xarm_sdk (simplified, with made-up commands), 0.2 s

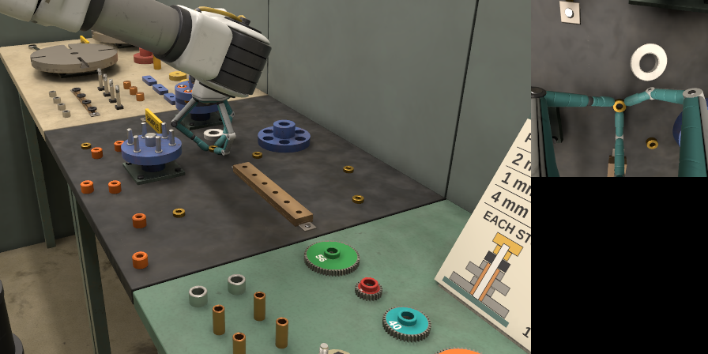R 576 15 -22, 0 0 -100, 75 -66 0, 18, tips 0 -15 166, 14 8 166, -13 8 167. Base. Camera -199 -910 524, 64 63 -44, 70 -71 1
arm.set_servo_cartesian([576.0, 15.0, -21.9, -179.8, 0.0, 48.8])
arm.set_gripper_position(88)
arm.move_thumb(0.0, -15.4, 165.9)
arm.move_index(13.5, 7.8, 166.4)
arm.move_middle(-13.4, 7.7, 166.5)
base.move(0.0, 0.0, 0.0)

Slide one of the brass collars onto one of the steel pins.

arm.set_servo_cartesian([567.1, 12.1, 10.2, -179.8, 0.3, 50.6])
arm.set_gripper_position(17)
arm.move_thumb(0.0, -13.5, 165.6)
arm.move_index(10.9, 6.2, 165.4)
arm.move_middle(-9.4, 5.7, 164.5)
base.move(0.1, 0.0, 0.0)
